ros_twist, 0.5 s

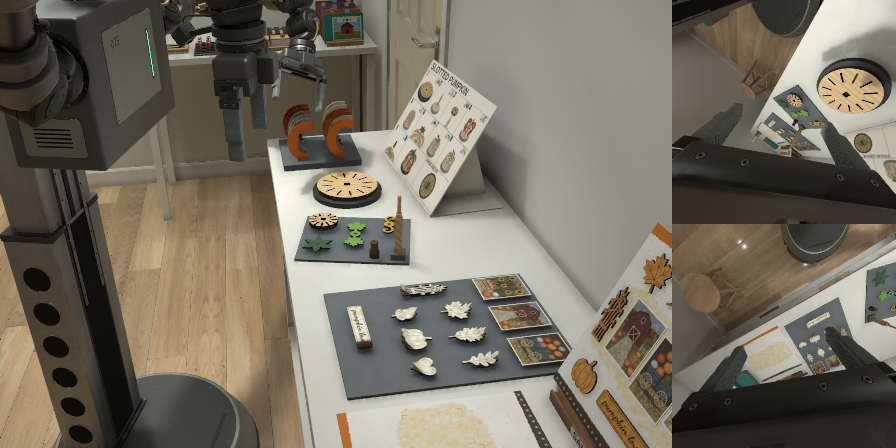R 453 -357 443, 0 0 -100, 0 100 0, 110. L 362 400 237, 2 -69 -73, 80 44 -40, 110. Base. Camera 708 -1208 783, -14 87 -48, 99 14 -2

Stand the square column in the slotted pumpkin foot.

right_twist: {linear: {x: 0.000, y: 0.000, z: 0.000}, angular: {x: 0.00, y: 0.00, z: 0.00}}
right_gripper: {position: 0.110}
left_twist: {linear: {x: 0.076, y: -0.232, z: -0.052}, angular: {x: -0.14, y: -0.71, z: -1.09}}
left_gripper: {position: 0.110}
cmd_vel: {linear: {x: 0.000, y: 0.000}, angular: {z: 0.000}}
